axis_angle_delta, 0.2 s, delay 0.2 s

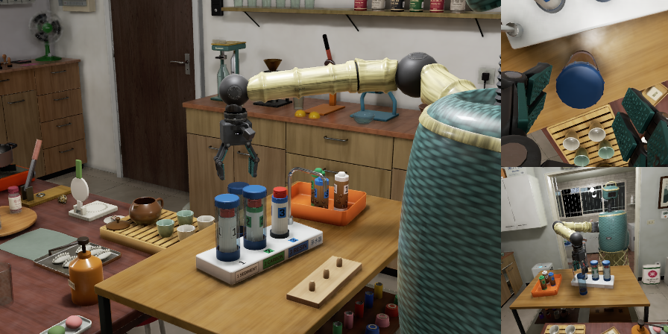R 869 -78 1089, 0 0 -100, 42 91 0, 79. Base. Camera -454 936 1616, 74 -60 -29, -63 -78 -1

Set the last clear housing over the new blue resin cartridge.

position: -0.1 -0.2 -0.8; rotation: 0.01 0.01 1.00 8.2
base: 0.0 0.0 0.0
